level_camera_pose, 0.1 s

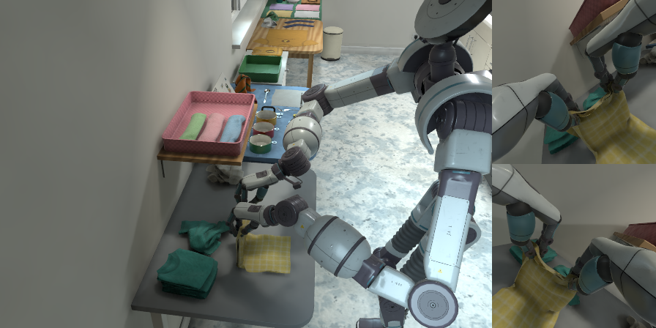R -15 982 1185, -34 94 -8, -93 -35 -8, 0, tips 21 46 154, 31 61 155, 6 61 154. L -33 985 1066, -30 94 17, 88 35 -34, 0, tips 20 -48 154, 31 -64 155, 6 -63 154. Base. Camera 1892, -1 56 83, 100 1 0
R496745546466594492407465492000t500500500i500500500m500500500 L492746516470594517588535466000t500500500i500500500m500500500 B500500500

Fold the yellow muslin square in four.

R499748546463593493408463492000t504536484i497478490m501492496 L495749515467593517587537466000t505466486i498525489m501510495
